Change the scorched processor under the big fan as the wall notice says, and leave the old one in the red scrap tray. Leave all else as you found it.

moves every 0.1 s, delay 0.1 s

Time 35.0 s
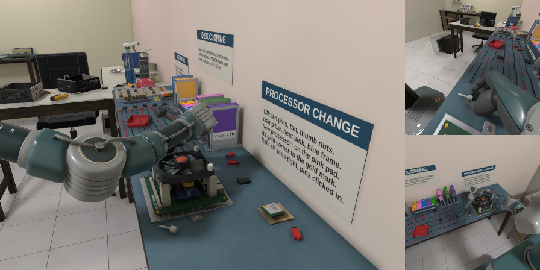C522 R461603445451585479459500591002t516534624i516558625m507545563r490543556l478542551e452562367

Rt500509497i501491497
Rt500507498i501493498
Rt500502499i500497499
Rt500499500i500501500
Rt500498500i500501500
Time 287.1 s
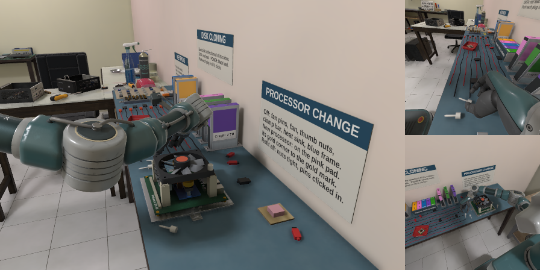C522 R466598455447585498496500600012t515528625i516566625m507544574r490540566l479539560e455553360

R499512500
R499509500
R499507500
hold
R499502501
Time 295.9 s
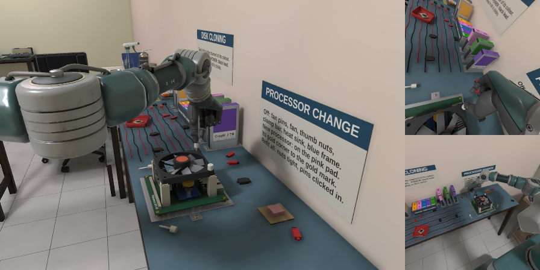C522 R498577436494600495535507593013t517527624i515567625m506544574r490540566l479539560e456529342

R500517498
R500519498
R500519498t496499501
R500515499
Rt495500500
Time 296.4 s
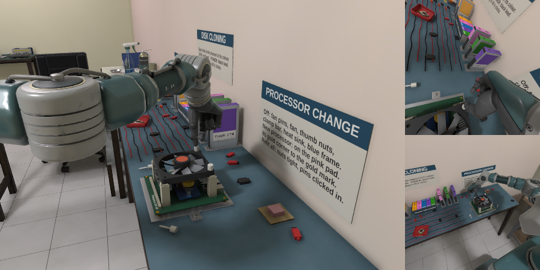C522 R498580436494600495536507593013t517527624i515567625m506544574r490540566l479539560e456530343

hold
R499510498
R499505498t495501500
R498500498t494501500
R495491500500498501500
R489483502500495503500e501492500
R477483506501489507500t501500500e501494503
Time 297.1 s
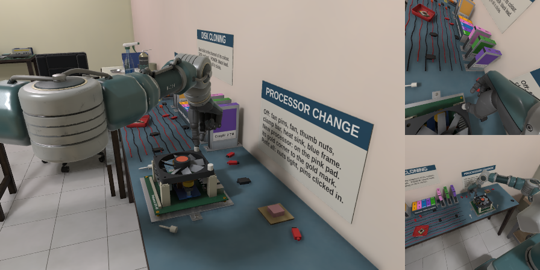C522 R498579436493600494535508593013t512527624i515567625m506544574r490540566l479539560e456530343

R465491509502484511500t504500500
R457499512502480514500
R454502514502478516500
R456507514502478517500
R461513512502479516500
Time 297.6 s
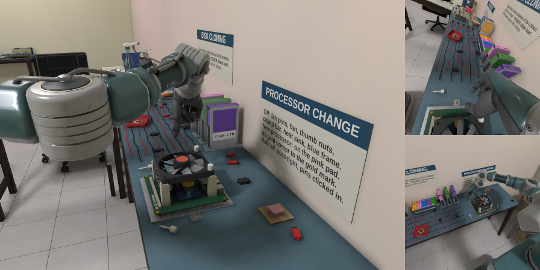C522 R480575440476597492505509599013t515527624i515567625m506544574r490540566l479539560e457531347

R468525510502478516500
R473534508502478516500
R479537507501482514500e498525530
R484532506501486510500
R490523503501492505500
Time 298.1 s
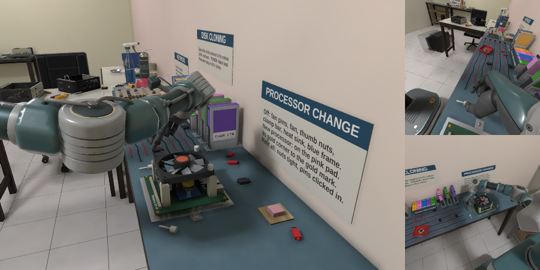C522 R464587444454587482467502594013t515527624i515567625m506544574r490540566l479539560e457544360

R495516501500497502500
hold
R499503500
R499500501
hold
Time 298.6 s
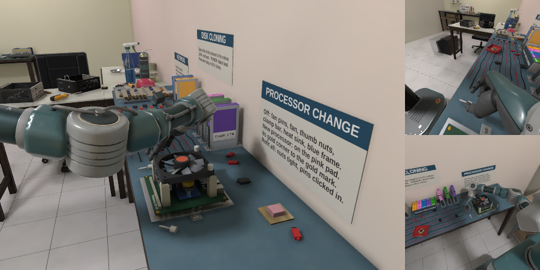C522 R461595445451585479460500592013t515527624i515567625m506544574r490540566l479539560e456548364

hold
R499502500
R500506500500501500500
R500511500500502500500
R500513500500503500500
R499513500
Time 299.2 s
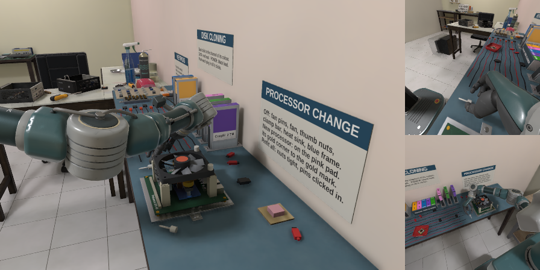C522 R462598445451585480462500592013t515527624i515567625m506544574r490540566l479539560e456549364

R499512500
R499510501
R499507500
R498504500
hold
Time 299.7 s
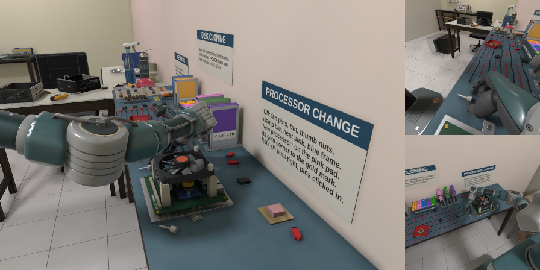C522 R462603445451585481463500593013t515527624i515567625m506544574r490540566l479539560e455552364

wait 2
Rt500505500i500495500
Ri501490500
Rt500505500i501492500
Rt500505500i501495500
Rt500504500i500497500
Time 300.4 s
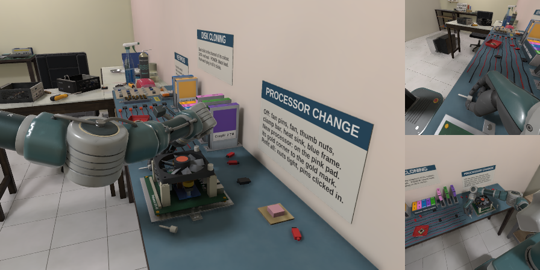C522 R462603445451585481463500593004t515532624i516559625m506544574r490540566l479539560e455553364

Rt500501500i500499500
Rt500504498i500495498m500500499l500500499
Rt500508497i501491497m500500497r500500497l500500498
Rt501511496i502489496l501500497
Rm500500497r500500497
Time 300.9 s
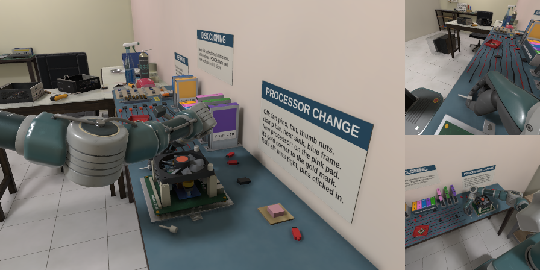C522 R462603445451585481463500593001t515534624i516557625m506544573r490540565l479539559e455553364

R499497501m500500497r500500497l501501497
R499493501m500500497r500500497
R499485500m500500497r500500497l500500498e503491500
R499476500m500500497r500500497l500500498e504485498
R498468500500502495500e504482489
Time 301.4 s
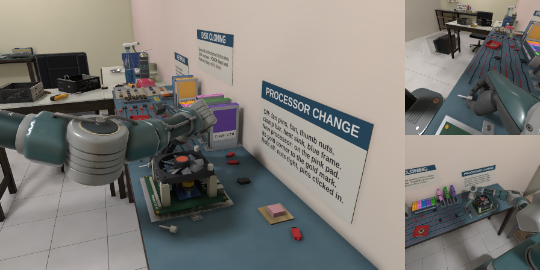C522 R462600445450585481463500593000t515535624i516556625m506544568r490540560l479540555e455551364

R497463499500505487500m500500497r500501498l500501498e504477477
R497464496500508479500e503470467
R497469494500509473500m500500497r499501498e501467465
R496473493500510471500m500501498r499501499l500501499
R496476492499511470500
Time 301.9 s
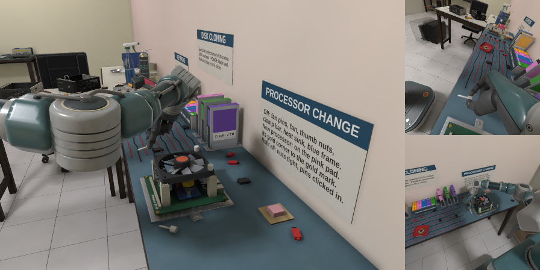C522 R462584443473595484473508596001t515535624i516556625m506544564r490541557l479540552e457538352

R497477491499511470500t502512497i502488496r500501499l500501499
R497479491500511470500r500501499
R498482490500511470500r500502499
R499486487499511470500
R500490485499511470500
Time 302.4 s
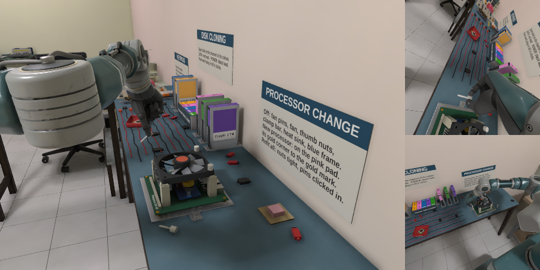C522 R463573438522596485499516599001t515535624i517556625m506545563r490542556l478542551e455523340

R501494483499511470500
R502497482499511469500
R503500480500511469500
R503503481500510471500e503507507
R503506483499509475500
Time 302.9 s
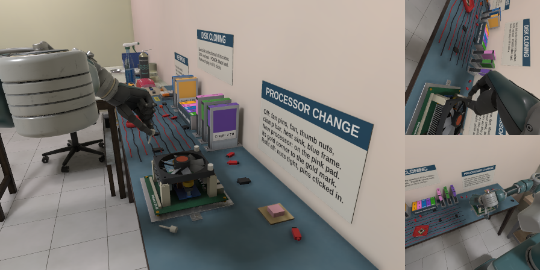C522 R466570429565572476526509596001t515535624i517556625m506545563r490543556l478542551e455521339

R502508489499507482500
R500511495500503490500
R499508498500501496500
R499504499
hold
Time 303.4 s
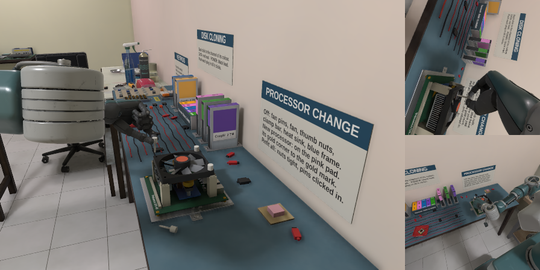C522 R468573423579553470536500593001t515535624i517556625m506545563r490543556l478542551e456526343

hold
hold
R498502501501500499500
R498504501503500498500
R499505501504500497500
R499505500504500497500
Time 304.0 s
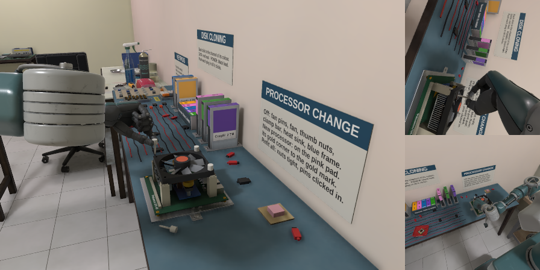C522 R468574423580552470536498593001t515535624i517556625m506545563r490543556l478542551e456527343

R499505500
R499506500
R499505501
R499504501
R499502501
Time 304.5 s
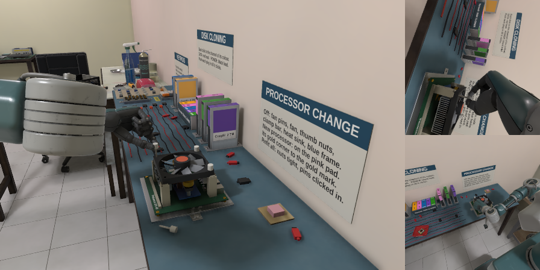C522 R468577423581552472536494593001t515535624i517556625m506545563r490543556l478542551e456530343

hold
hold
hold
Rt501506498i500494498
Rt501500500i500499500
Rt500499500i500501500
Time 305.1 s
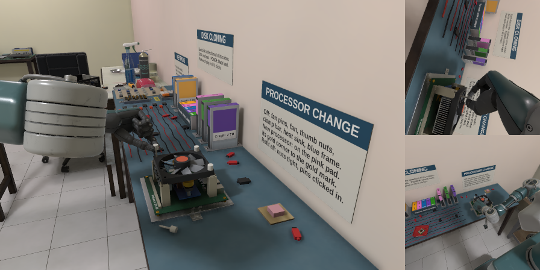C522 R468578423581552472536494593001t515535624i517557625m506545563r490543556l478542551e456531343

Rt500499500i500502500
Rt500498500i500502500
Rt500497500i500503500
Rt500494500i499507500m500498503r500498504l500499503
Rt500496500m500499504r500499503
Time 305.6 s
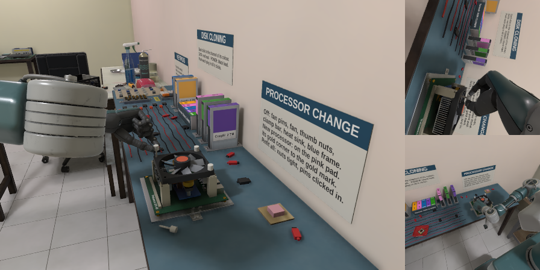C522 R468578423581552472536494593006t515532624i516559626m506545563r490543556l478542551e456531343

Rm500499508r500498507l501498506
Rr500500504
Rm500501504r500500504l500500503
Rm500500502r500500502l500500502
Rm500500502r500500502
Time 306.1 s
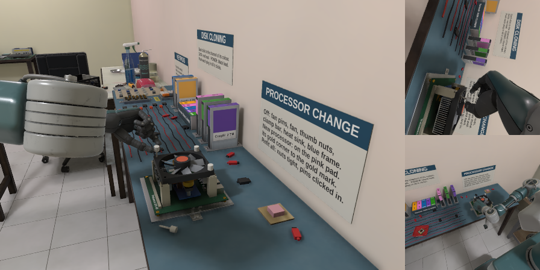C522 R468578423581552472536494593012t515528624i516566626m507544571r490541563l479539557e456531343

hold
Rm500500502r500499501l501500501
Rr500499501
Rl500500501
R498498500501500502500
R499496500502500506500
R500492500503500513500
R502488500505500521500
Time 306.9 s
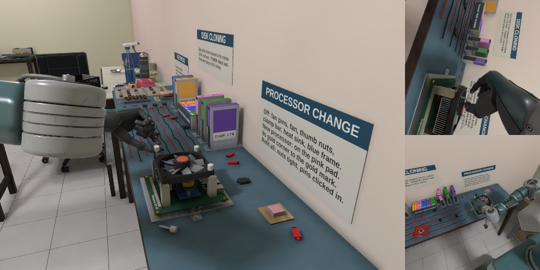C522 R468578423579555473536494593012t515528624i516566626m507543574r490540566l478539560e456530341

R503486500507500527500
R504486500508500530500
R505489502509500531500e488485475
R507494503509500531500
R507497504509500531500
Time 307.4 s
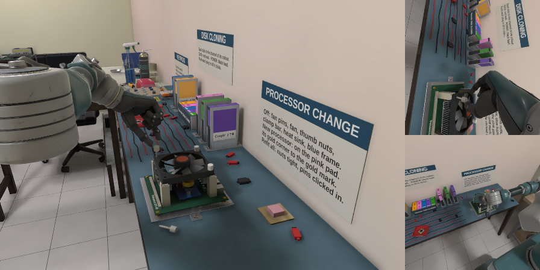C522 R469573423546587480537501593012t515528624i516566626m507543574r490540566l478539560e451523329

R508498504509500531500
R507501504508500527500
R505503503506500521500
R502505503503500513500
R500506504
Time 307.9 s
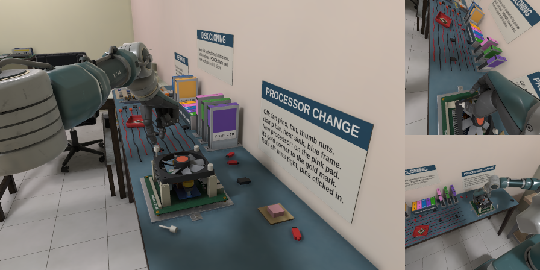C522 R472573425499600493536507593012t515528624i516566626m507543574r490540566l478539560e450525325

R499507504
R499507503
R499509501
R499513500t499500500
R499515500
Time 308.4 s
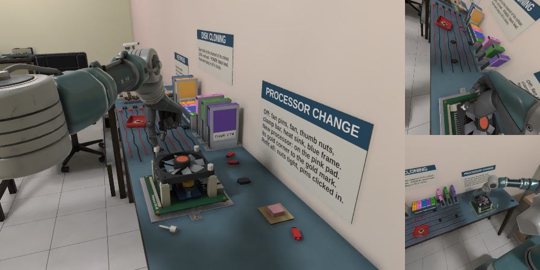C522 R472576427495600494535507593012t516528624i516566626m507543574r490540566l478539560e451526326

R499513500
R499516499
R500519498t496497501
R500519498t495496501
R499515499500500500500t495495501
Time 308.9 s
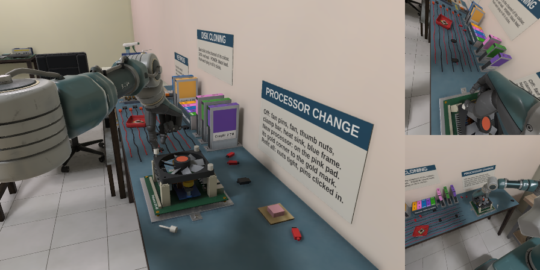C522 R472579427494600494535507593010t517530624i516566626m507543574r490540566l478539560e451528327

hold
R499511498t495495501
hold
R499508498t495495502
R499503498
R500496495500500500500t494494502
R501487491501500501500t494493501
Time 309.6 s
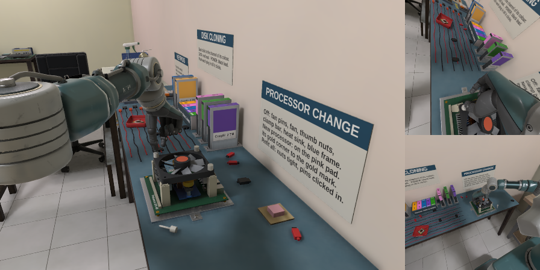C522 R472580427494600494536508593010t516529625i516566626m507543574r490540566l478539560e451528327

R502483482503500503500t498497500
R505488469504499505500t503502499
R509495457504499508500t504504499
R512499450505500510500
R513500448506500511500
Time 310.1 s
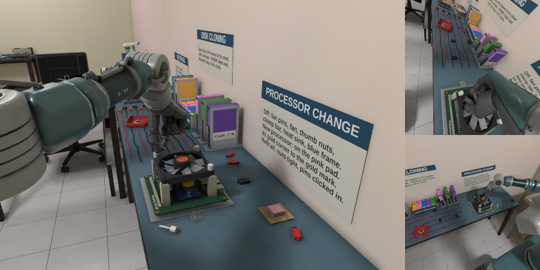C522 R475575415486599499535506594014t514526625i516566626m507543574r490540566l478539560e445529316

R513501446506499511500e478505473
R513501447505499511500e481501478
R513501448505499511500
R511504454505499510500
R509507462505500509500
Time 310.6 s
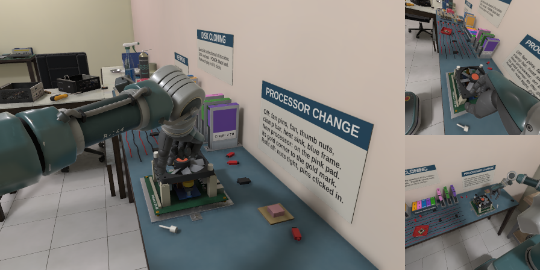C522 R482575388467594508533503594013t515527625i516566626m507543574r490540566l478539560e435531303

R506515475504500508500
R503525485503499507500
R501533493503499507500
R501537496503500507500
R501532497502500505500
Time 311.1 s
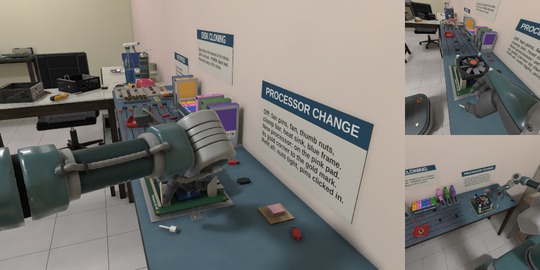C522 R485584376454587515532500595013t515527625i516566626m507543574r490540566l478539560e433536302

R500523499501500502500
R499511500
R498504501
hold
hold
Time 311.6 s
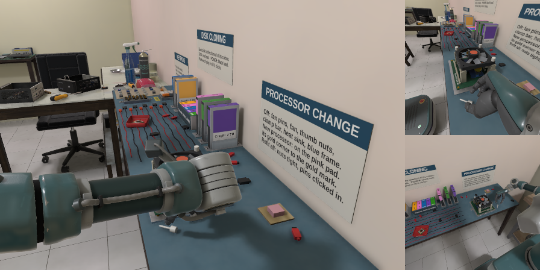C522 R485595375450585517532500595013t515527625i516566626m507543574r490540566l478539560e435540304

hold
R499503500
R500506500500501500500
R500511501
R500513501500502500500e503502503
R499514501
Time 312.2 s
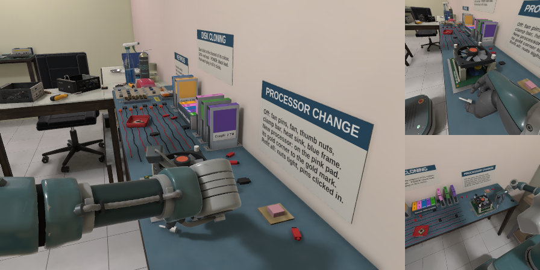C522 R486598375450585518533500594013t515527625i516566626m507543574r490540566l478539560e435541304

R499511500
R499509500
R499506501
R499503501
hold
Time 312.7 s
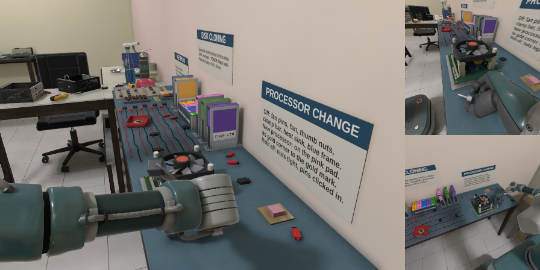C522 R486603375450585518534500594013t515527625i516566626m507543574r490540566l478539560e435542305

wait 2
Rt500505500i500494500
hold
Rt499505500i500493500
Rt499505500i500495500
Rt499505500
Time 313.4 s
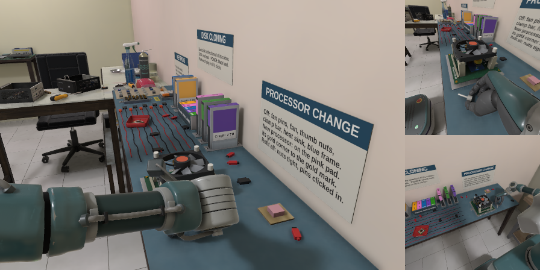C522 R486603375450585518534500594005t516531625i516559626m507543574r490540566l478539560e435542305

Rt500502499i501497499
Rt500507498i501492498m500500499l501500499
Rt500510496i502488496m500500497r500500497l501500497
R499498501t500508498i501492498
R499493501t500506498i501494498m500500497r500500497l500500497
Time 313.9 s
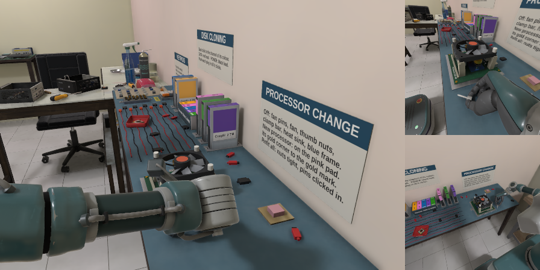C522 R486603375450585518534500594001t516534624i516556626m507543572r490540564l479539558e435542305

R499485500m500500497r500500497l500500498
R498476500m500500497l500500498
R498468501499500498500m500500497r500501498l500501498
R497461502498500495500
R496458504496500488500
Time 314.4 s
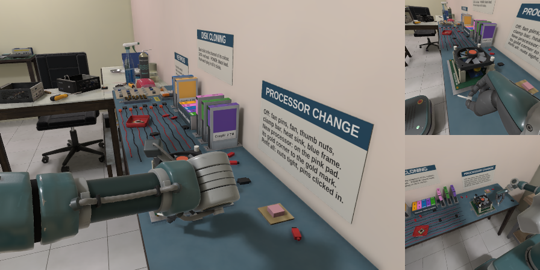C522 R486593375452586517534500594002t515533624i516556626m507544568r490541560l479540554e434539303

R494461506492500480500m500501499r499501499
R492467509489500474500
R492472510488500471500
R492477511489500470500
R491481513489500470500
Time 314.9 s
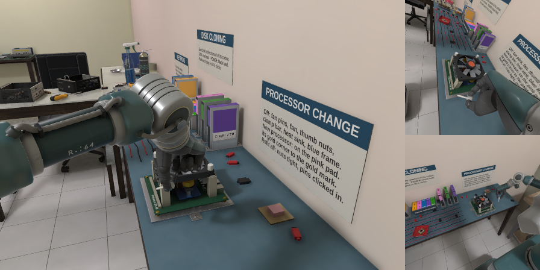C522 R485576378490599503534501594002t515533624i516556626m507545567r490542559l478540554e427532296

R490486515489500471500
R489490517488500471500
R488494519488501470500e503497502
R488497522488500470500t502507498m500500499l500500499e510499507
R488500524489500470500e515501512
